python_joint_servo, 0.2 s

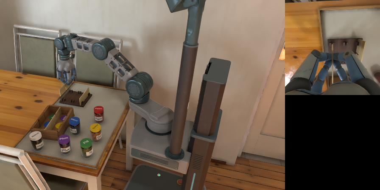R joints 26 -18 48 54 -1 77 -148, 714 -141 111, 1 0 -100, -78 63 0, 4, tips 0 -12 155, 11 0 156, 0 11 157, -11 0 156. Torso joints 481. Base. Camera -196 1016 951, 28 -79 -55, -93 -36 4
arm.servo_j([0.451, -0.312, 0.846, 0.948, -0.014, 1.341, -2.585])
arm.gripper.move(0.004)
arm.move_thumb(0.000, -0.012, 0.155)
arm.move_index(0.011, 0.000, 0.156)
arm.move_middle(0.000, 0.011, 0.157)
arm.move_ring(-0.011, 0.000, 0.156)
torso.move(0.481)
base.move(0.000, 0.000, 0.000)

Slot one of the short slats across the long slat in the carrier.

arm.servo_j([0.478, -0.388, 0.777, 1.011, -0.024, 1.354, -2.387])
arm.gripper.move(0.000)
arm.move_thumb(0.000, 0.011, 0.141)
arm.move_index(-0.022, 0.000, 0.129)
arm.move_middle(0.000, -0.025, 0.128)
arm.move_ring(0.025, 0.000, 0.128)
